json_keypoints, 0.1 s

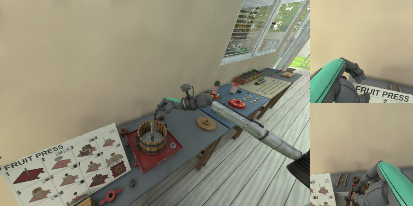R 473 -40 336, -20 74 -65, 96 27 0, 5, tips 15 31 124, 16 56 126, 7 45 63, -10 42 56, -22 42 51. L 286 523 305, 58 -49 -65, -64 -77 1, 28, tips 15 -25 124, 24 -68 126, 6 -68 125, -10 -40 66, -22 -39 59. Base. Camera 93 -6 675, 81 -5 -58, -6 -100 0
{"right": {"points": [497.2, -128.0, 413.7, 460.7, -43.0, 336.2, 484.5, -36.4, 336.2], "thumb": [15.3, 31.0, 124.3], "index": [16.2, 56.3, 125.6], "middle": [6.6, 45.3, 62.9], "ring": [-10.1, 42.4, 56.0], "little": [-22.0, 42.1, 50.6]}, "left": {"points": [216.0, 581.8, 382.5, 270.6, 504.7, 304.8, 301.0, 541.4, 304.3], "thumb": [15.0, -25.4, 124.3], "index": [23.7, -68.2, 125.6], "middle": [6.2, -67.8, 125.1], "ring": [-10.0, -40.4, 66.3], "little": [-21.6, -39.0, 59.4]}, "base": [0.0, 0.0, 0.000]}

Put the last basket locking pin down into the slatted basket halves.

{"right": {"points": [536.0, -165.8, 413.4, 506.2, -78.5, 335.9, 525.8, -74.1, 335.9], "thumb": [16.2, 42.6, 121.2], "index": [18.1, 44.5, 121.5], "middle": [6.6, 45.2, 62.7], "ring": [-10.6, 41.9, 56.7], "little": [-21.6, 42.1, 50.4]}, "left": {"points": [216.0, 582.0, 382.4, 270.5, 504.6, 304.8, 301.1, 541.7, 304.3], "thumb": [14.4, -24.8, 124.5], "index": [23.7, -68.1, 125.6], "middle": [5.5, -67.7, 124.8], "ring": [-10.1, -40.3, 65.6], "little": [-20.7, -39.1, 58.7]}, "base": [0.1, 0.0, 0.000]}
